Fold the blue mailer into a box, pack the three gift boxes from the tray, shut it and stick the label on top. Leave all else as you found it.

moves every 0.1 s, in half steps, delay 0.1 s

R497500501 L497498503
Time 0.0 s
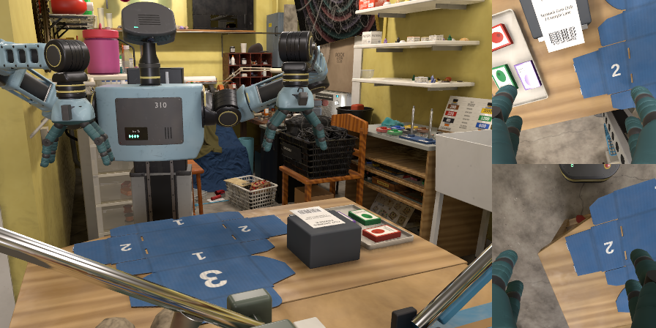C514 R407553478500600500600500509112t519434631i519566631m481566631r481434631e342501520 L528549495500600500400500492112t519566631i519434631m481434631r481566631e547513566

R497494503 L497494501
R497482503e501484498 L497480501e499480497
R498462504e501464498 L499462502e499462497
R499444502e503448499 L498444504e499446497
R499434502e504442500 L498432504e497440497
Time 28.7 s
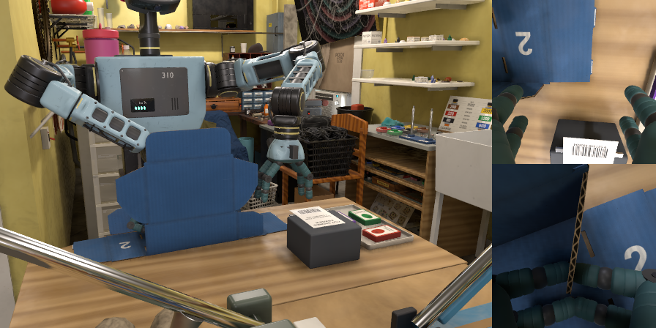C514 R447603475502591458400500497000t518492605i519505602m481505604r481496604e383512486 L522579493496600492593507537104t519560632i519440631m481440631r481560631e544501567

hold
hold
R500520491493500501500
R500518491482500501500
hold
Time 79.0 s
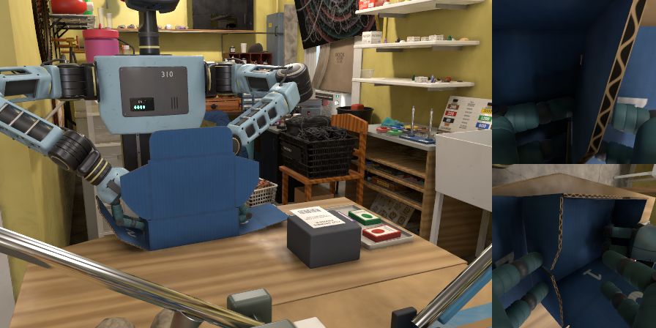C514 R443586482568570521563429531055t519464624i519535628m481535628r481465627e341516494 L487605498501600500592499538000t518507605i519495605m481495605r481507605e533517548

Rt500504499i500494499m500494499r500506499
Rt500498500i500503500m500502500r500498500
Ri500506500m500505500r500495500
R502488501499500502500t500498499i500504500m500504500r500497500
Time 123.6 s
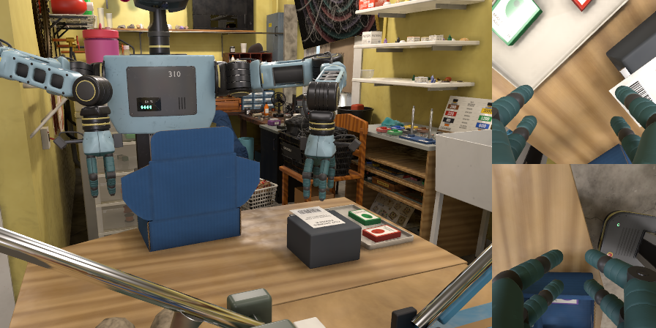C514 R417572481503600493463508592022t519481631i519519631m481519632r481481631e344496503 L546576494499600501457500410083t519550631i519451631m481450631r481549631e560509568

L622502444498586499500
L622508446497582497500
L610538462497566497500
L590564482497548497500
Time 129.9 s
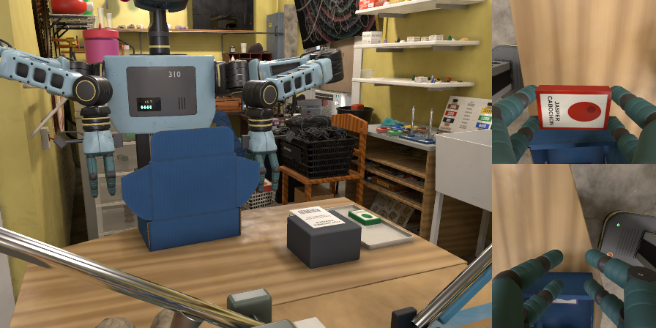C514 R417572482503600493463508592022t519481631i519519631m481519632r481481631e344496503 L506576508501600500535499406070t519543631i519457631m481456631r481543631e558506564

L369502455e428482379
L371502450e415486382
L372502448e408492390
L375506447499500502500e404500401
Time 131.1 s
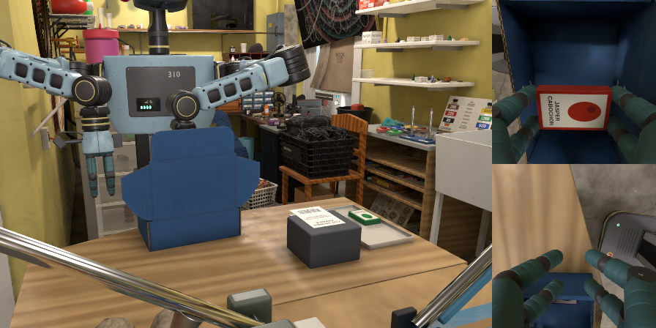C514 R417572481503600493463508592022t519481631i519519631m481519632r481481631e344496503 L464580491500600500540500408070t519543631i519457631m481456631r481543631e528505527

hold
hold
L504500502
hold
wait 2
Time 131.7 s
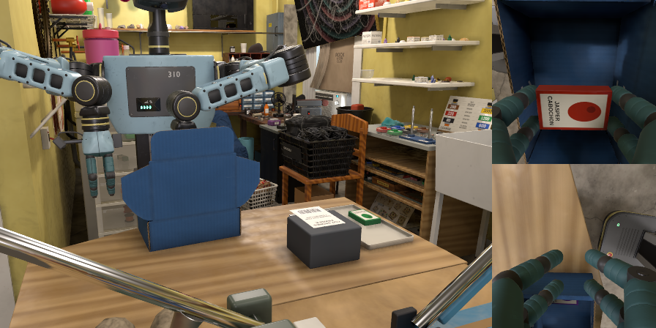C514 R417572481503600493463508592022t519481631i519519631m481519632r481481631e344496503 L464581490500600500540500408070t519543631i519457631m481456631r481543631e528505527

hold
L501536503
L501570503
L501582503
L499572502
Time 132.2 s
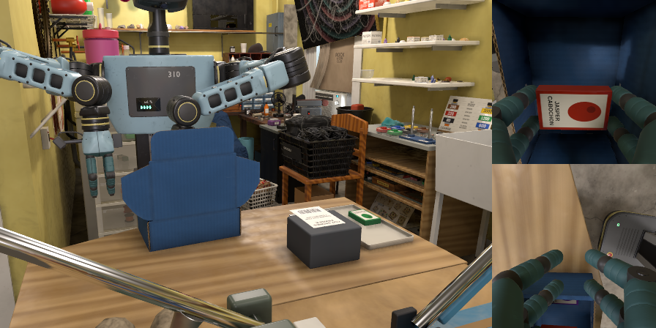C514 R417572481503600493463508592022t519481631i519519631m481519632r481481631e344496503 L464585490500600500540500408070t519543631i519457631m481456631r481543631e527507527

L499556502
L501546503t500495500i500507500m500507500r500492500
L501530503t500498500i500502500m500502500r500497500
Lt500501500i500499500m500499500r500501500
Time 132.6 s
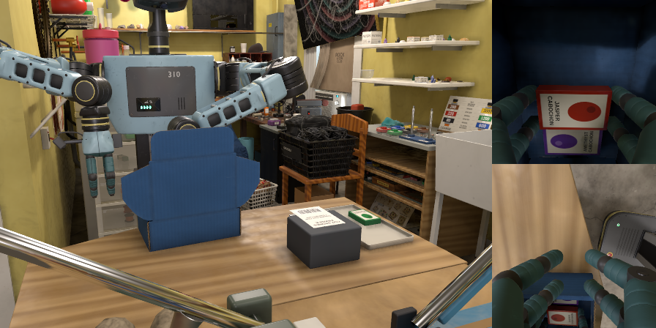C514 R417572481503600493463508592022t519481631i519519631m481519632r481481631e344496503 L464596490500600500540500408071t519543631i519457631m481456631r481543631e526513525

Lt500503500i500497500m500497500r500503500
Lt500505500i500496500m500496500r500505500
hold
Li500498500m500498500
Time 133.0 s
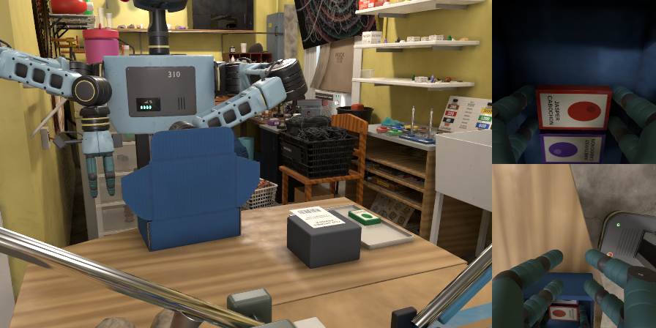C514 R417572481503600493463508592022t519481631i519519631m481519632r481481631e344496503 L464598490500600500540500408076t519546631i519454631m481454631r481545631e526514525

hold
Lr500501500
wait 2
L500460504
L498422508
L503390517
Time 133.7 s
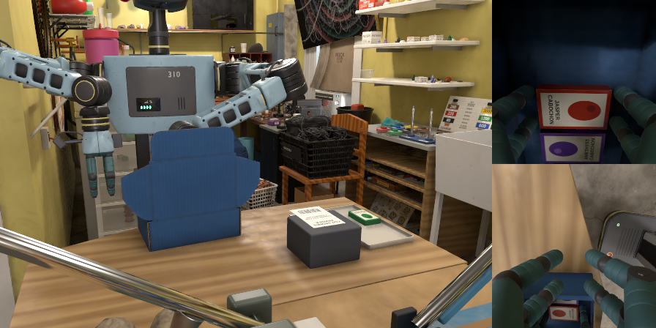C514 R417572481503600493463508592022t519481631i519519631m481519632r481481631e344496503 L464597490500600500540500408080t519548631i519452631m481452631r481548631e526513525

L515384525t500501500i500498500m500499500r500502500e531436528
L550410536
L587446546
L615476552t500501500m500499500
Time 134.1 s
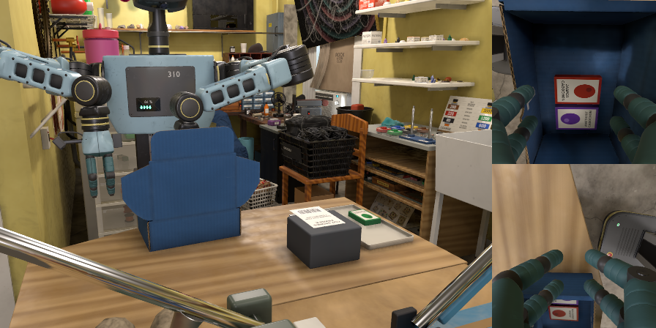C514 R417572481504600493463508592022t519481631i519519631m481519632r481481631e344496503 L468579494500600499540499408082t519549631i519451631m481451631r481549631e535502532

L628490556
L630494557
L628494556
L629496555
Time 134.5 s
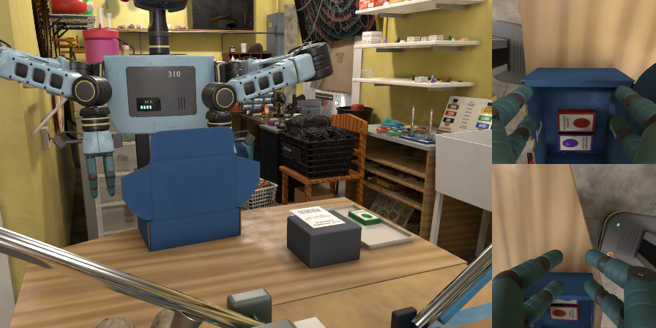C514 R417572481503600493463508592022t519481631i519519631m481519632r481481631e344496503 L489576503499600499540500408083t519549631i519450631m481451631r481550631e551503550

L630498553
L633504541
L634508528501502498500e534522608
L637514514
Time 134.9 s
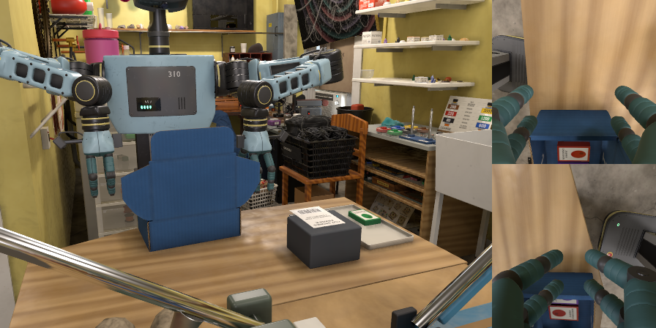C514 R417572481503600493463508592022t519481631i519519631m481519632r481481631e344496503 L508576509499600499540500408083t519550631i519450631m481451631r481550631e559507565

L637518503501504498500
L638522497
L639522495501504498500
L639522495501504498500
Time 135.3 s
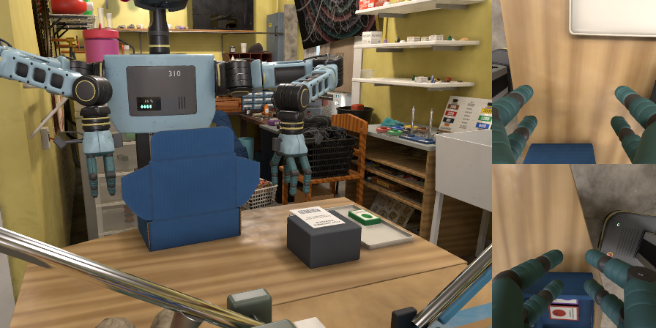C514 R417572481503600493463508592022t519481631i519519631m481519632r481481631e344496503 L530579510499600499538500407083t519550631i519450631m481451631r481550631e562510579

L639522495502504496500
L639522495502504496500
L639522495499504497500
L639522495499504497500
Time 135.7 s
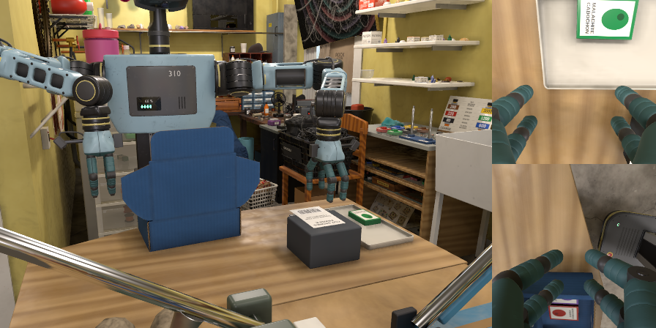C514 R417572481503600493463508592022t519481631i519519631m481519632r481481631e344496503 L556583508499600500535501406083t519550631i519450631m481451631r481550631e562513583

L631520496499504497500
L593514499
L550506501
hold
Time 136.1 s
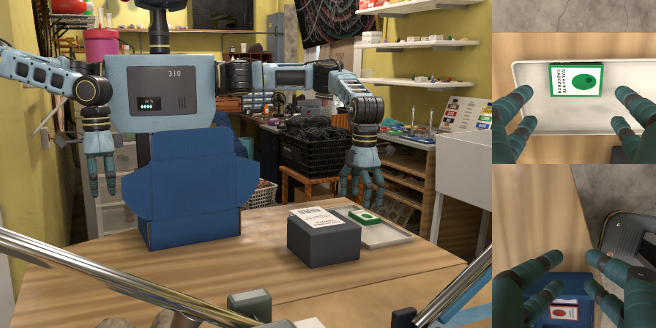C514 R417572481503600493463508592022t519481631i519519631m481519632r481481631e344496503 L574586507499600500534501406083t519550631i519450631m481451631r481550631e562513580

hold
hold
hold
hold
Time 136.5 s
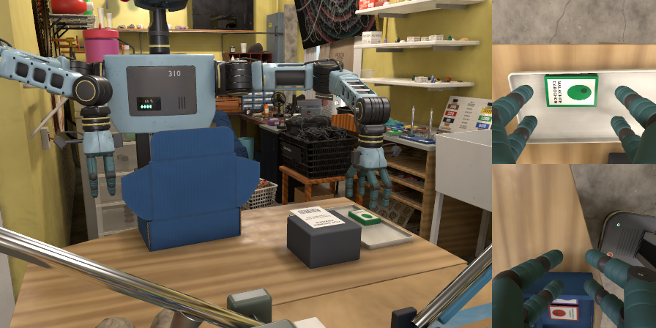C514 R417572481503600493463508592022t519481631i519519631m481519632r481481631e344496503 L577586507500600500534500406083t519550631i519450631m481451631r481550631e562513580

hold
hold
L496498500
hold
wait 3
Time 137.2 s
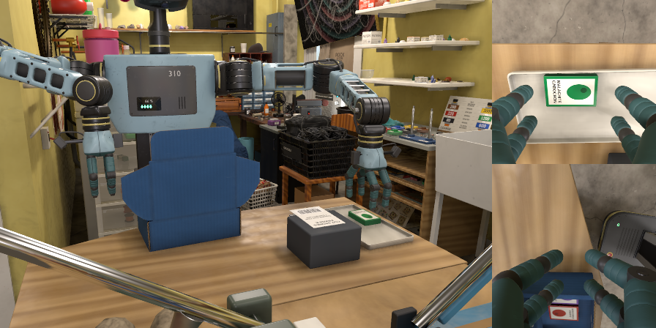C514 R417572481503600493463508592022t519481631i519519631m481519632r481481631e344496503 L576586507500600500534500406083t519550631i519450631m481451631r481550631e562513580

Re500500500 L496520505e499496493
L491540505500498500500
L491548505
L494546504
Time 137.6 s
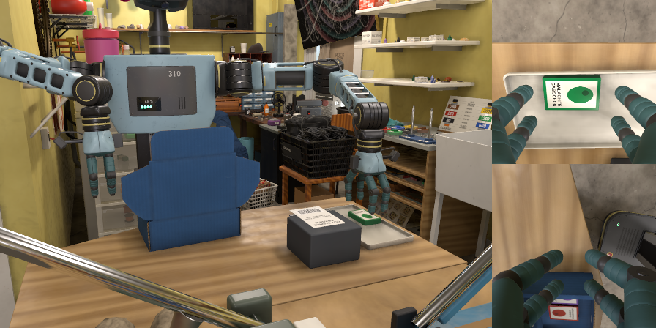C514 R417572482503600493463508592022t519481631i519519631m481519632r481481631e344496503 L576590507500600500534500406083t519550631i519450631m481451631r481550631e562513579

L497540503500498500500
L497534503
L497524503
hold
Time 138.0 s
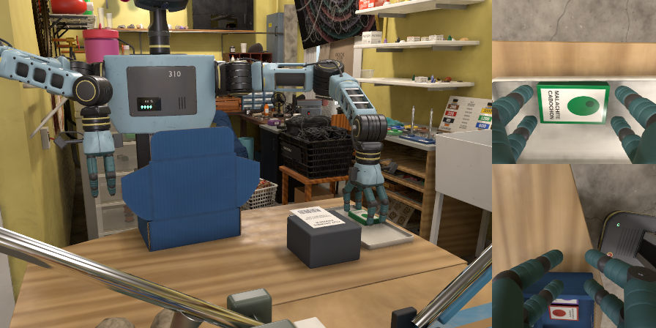C514 R417572481503600493463508592022t519481631i519519631m481519632r481481631e344496503 L575597507500600500535500406083t519550631i519450631m481451631r481550631e562514577

hold
Lt500495500i500504500m500504500r500496500
hold
Lm500504500r500496500
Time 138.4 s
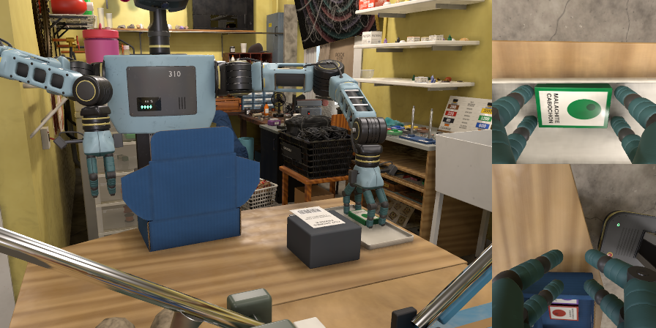C514 R417572481503600493463508592022t519481631i519519631m481519632r481481631e344496503 L575598507500600500535500406080t519548631i519452631m481452631r481549631e562515577

Lt500495500i500504500m500504500r500496500
Lt500495500i500504500m500504500r500496500
Li500504500m500505500r500496500
Lt500501500i500499500m500499500r500496500
Lt500499500i500502500m500502500r500498500
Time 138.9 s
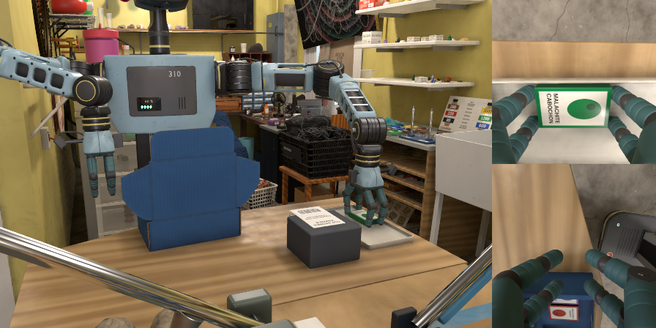C514 R417572481503600493463508592022t519481631i519519631m481519632r481481631e344496503 L575598507500600500535500406073t519544631i519454631m481455631r481544631e562515577

Lt500495500i500508500m500508500r500493500
Lt500492500i500512500m500512500r500490500
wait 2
L495452502
L488410503
L454398503
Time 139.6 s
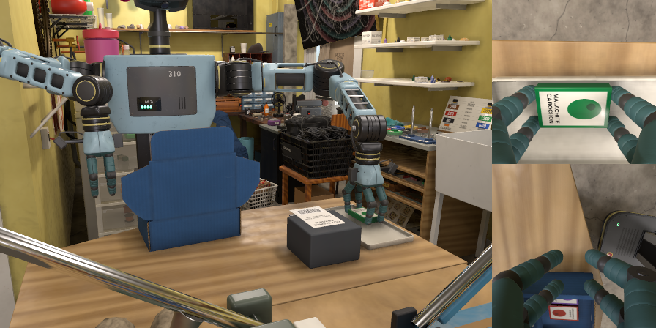C514 R417572481503600493463508592022t519481631i519519631m481519632r481481631e344496503 L575595507500600500535500406070t519542631i519456631m481456631r481543631e562514577

L418414506500498500500
L385444507
L367464507500496500500
L358478508
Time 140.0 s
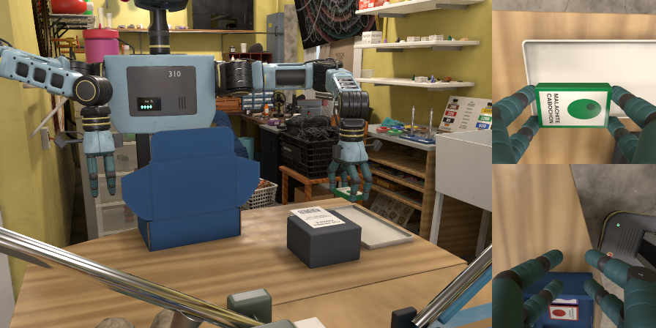C514 R417572482503600493463508592022t519481631i519519631m481519632r481481631e344496503 L560581508501600500536499407070t519542631i519456631m481456631r481543631e562513584

L355484509e498490481
L355486509502498501500e497482468
L353486510501498503500
L353484510501496503500
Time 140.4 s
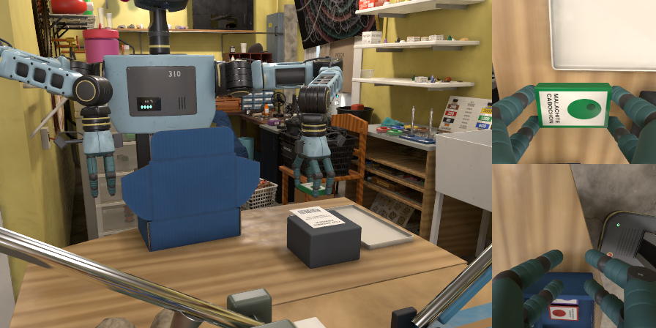C514 R417572481503600493463508592022t519481631i519519631m481519632r481481631e344496503 L539579509501600500537499407070t519542631i519456631m481456631r481543631e562511582

L353484508
L354488501
L356490493499498502500e471466401
L357494476e458466384
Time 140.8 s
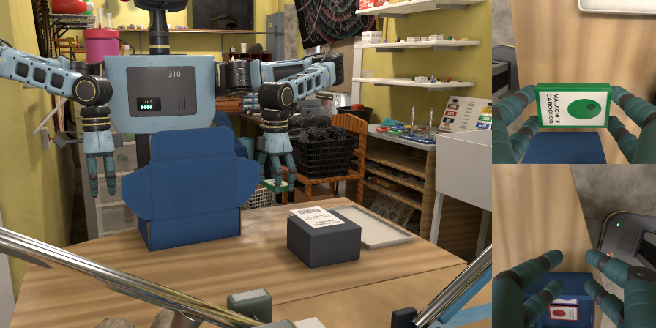C514 R417572481503600493463508592022t519481631i519519631m481519632r481481631e344496503 L515577509501600500539499408070t519542631i519456631m481456631r481543631e560508572

L361496463
L363500453
L366504447
L375516447
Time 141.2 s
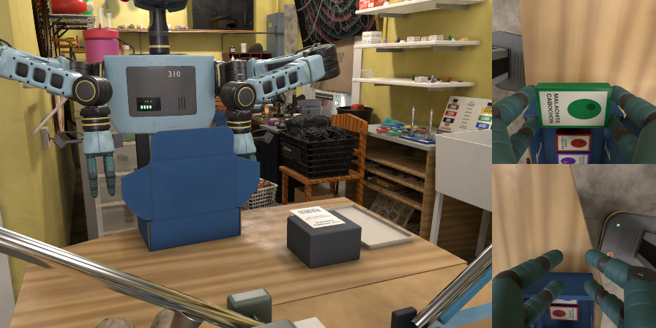C514 R417572481503600493463508592022t519481631i519519631m481519632r481481631e344496503 L490577502501600500540499408070t519542631i519456631m481456631r481543631e549503547

L390526452
L426524469
L459514484499500502500
hold
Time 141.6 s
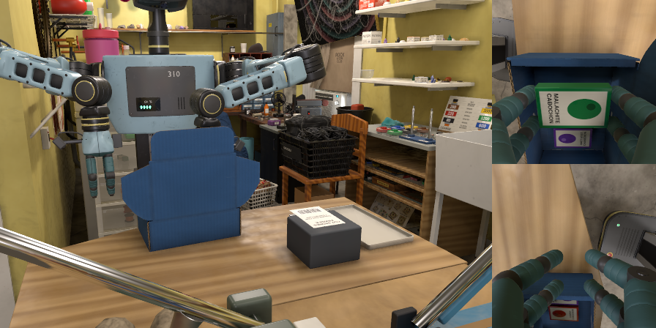C514 R417572481503600493463508592022t519481631i519519631m481519632r481481631e344496503 L477580496501600500540500408070t519542631i519456631m481456631r481543631e539504536

hold
hold
L501500503
hold
L501506503
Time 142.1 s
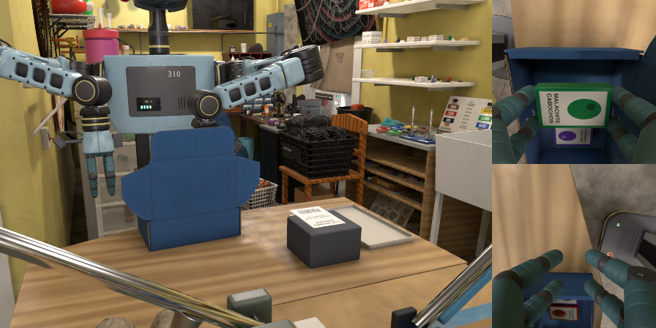C514 R417572481503600493463508592022t519481631i519519631m481519632r481481631e344496503 L476581495500600500540500408070t519542631i519456631m481456631r481543631e538504535

L501536503e493510492
L499568502
L499578502
L499572502
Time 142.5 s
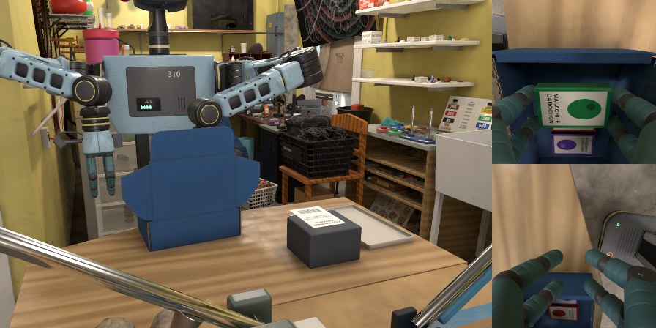C514 R417572481503600493463508592022t519481631i519519631m481519632r481481631e344496503 L476587495500600500539500408070t519542631i519456631m481456631r481543631e537506534

L501556503
L500546504t500495500i500507500m500508500r500493500
L500530504t500498500i500503500m500503500r500498500
Lt500501500i500499500m500499500r500501500
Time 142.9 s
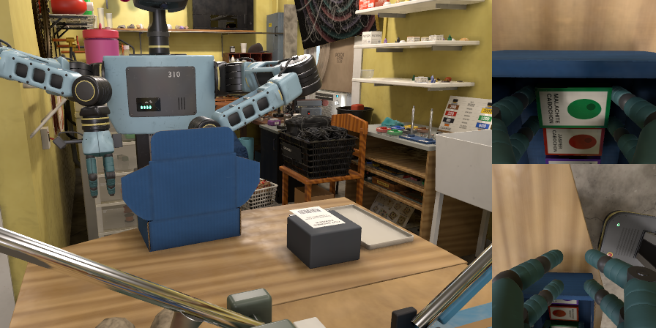C514 R417572481503600493463508592022t519481631i519519631m481519632r481481631e344496503 L476598496500600500540500408071t519543631i519456631m481456631r481543631e535512532

Lt500503500i500497500m500497500r500503500
Lt500505500i500495500m500495500r500504500
Li500496500r500504500
Li500498500m500498500
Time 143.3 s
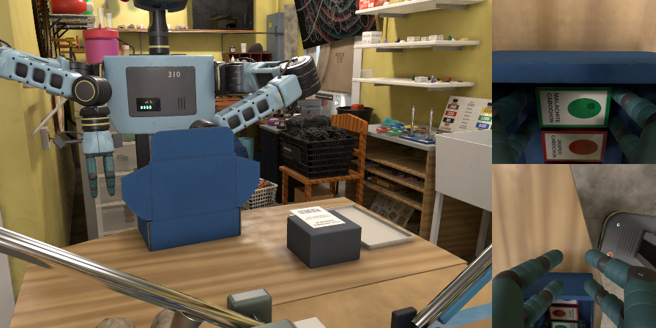C514 R417572481503600493463508592022t519481631i519519631m481519632r481481631e344496503 L476598496500600500540500408079t519547631i519452631m481452631r481547631e535512532

hold
Lt500501500
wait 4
L504498502
hold
hold
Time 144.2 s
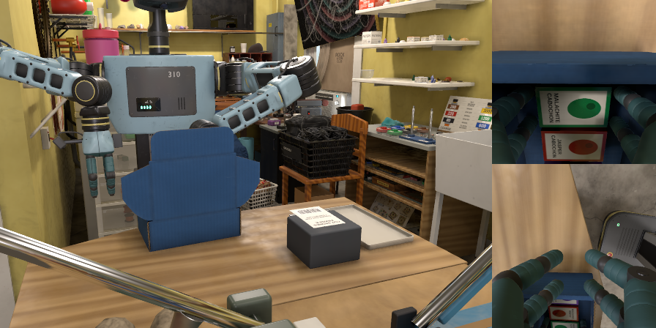C514 R417572481503600493463508592022t519481631i519519631m481519632r481481631e344496503 L476598495500600500540500408081t519548631i519451631m481452631r481548631e535512532

L501500503
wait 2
R521466497496500498500 L498464504
R541432492495498498500 L498426508
R558404489493498497500 L500394513498498504500
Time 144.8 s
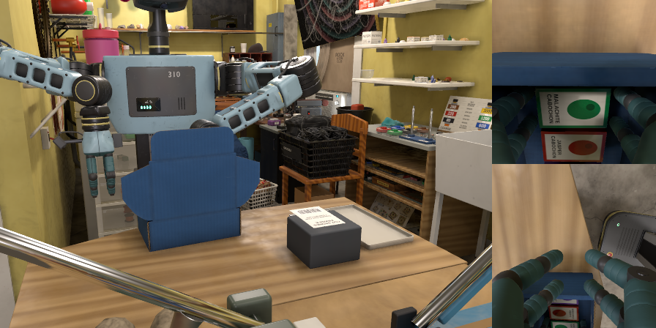C514 R418571481504600492463508592022t519481631i519519631m481519632r481481631e344495503 L476597496500600500540500408081t519548631i519451631m481452631r481548631e536512532

R564396490493498497500 L505388522496500509500t500494500i500505500m500505500r500495500
R567394489493498497500 L518412528492500518500t500488500i500511500m500512500r500489500
R567394489491498496500 L531444529489500528500i500511500r500489500e567486579
R567396489491498496500 L538474528488500532500t500499500i500503500m500503500r500497500e573508591
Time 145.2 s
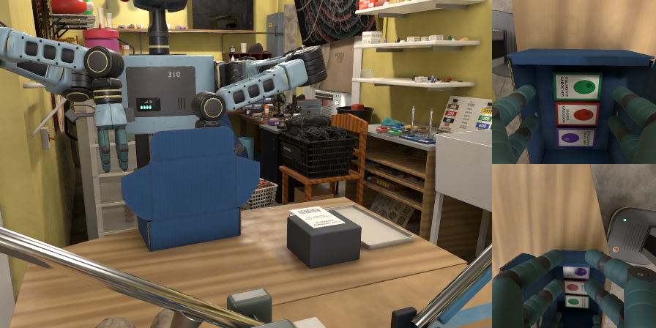C514 R427554479505599488462513592022t519481631i519519631m481519632r481481631e351489502 L477580498496600498540499408073t519544631i519455631m481455631r481545631e542505538

R568396487490500498500 L540490527487500534500t500495499i500509499m500509499r500491499
R570402486493500497500 L539496525485500533500t500498500i500502500m500502500r500498500
R577410485493500497500 L538498524485500533500t500493499i500507499m500508499r500493499
R590430482495498498500 L538500524485500533500t500499500i500501500m500499500r500501500
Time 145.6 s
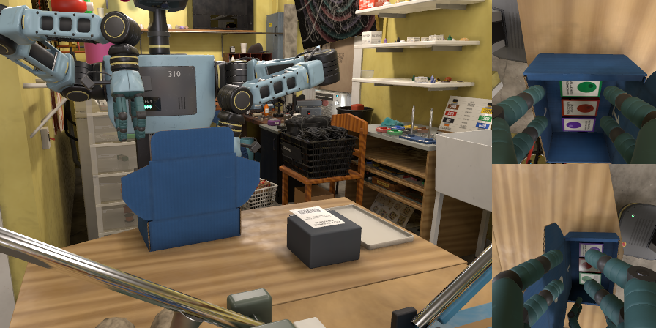C514 R439537476507598484462518591022t519481631i519519631m481519632r481481631e360482501 L483577502477597490540500408057t519537631i519463631m481464631r481536631e554507554

R603452481495498498500e606478498 L538500524485500533500m500499500r500501500
R613474479 L539502525485500533500i500499500
R612490481 L538506524487500534500r500501500
R581498486 L527522519488500527500t500501500
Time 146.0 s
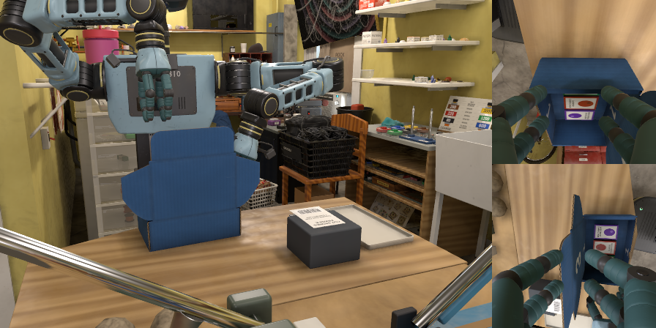C514 R455528472508598482461520590022t519481631i519519631m481519632r481481631e377478501 L489577506459590482540500408054t519535631i519465631m481464631r481536631e561512572

L511538509492500518500
L498544504496500509500
R496500498 L491540500498500504500
L491532500
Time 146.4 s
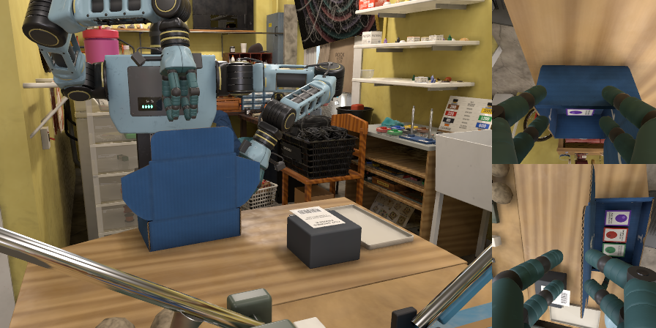C514 R466527470508598481461521590022t519481631i519519631m481519632r481481631e387479501 L492583507448582478540500408056t519536631i519464631m481464631r481536631e562516580

L495526502
L497524503
hold
Lr500499501
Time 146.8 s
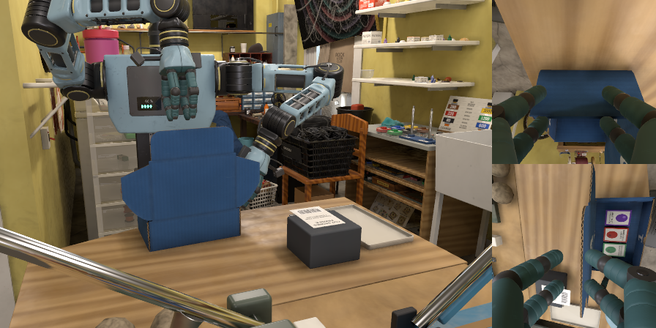C514 R466527471508598480461521590022t519481631i519519631m481519632r481481631e387479501 L492585507447581476540499408056t519536631i519464631m481465630r481537630e562517580

hold
Lm500499502
Lr500499502
hold
Lm500499502r500498502
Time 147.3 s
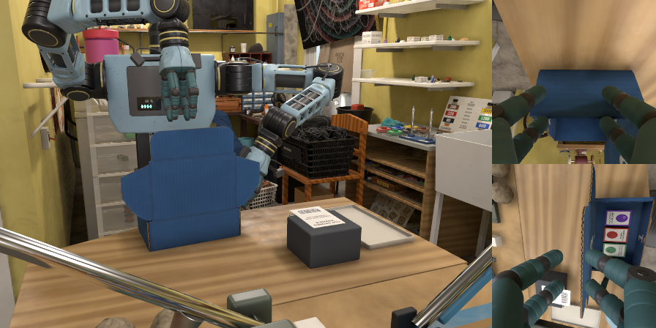C514 R466527470508598481461521590022t519481631i519519631m481519632r481481631e388479501 L492585507446581476540499408056t519536631i519464631m481464630r481536630e562517580

R496498494 Lm500499502
hold
Lm500499502
hold
Lm500499502
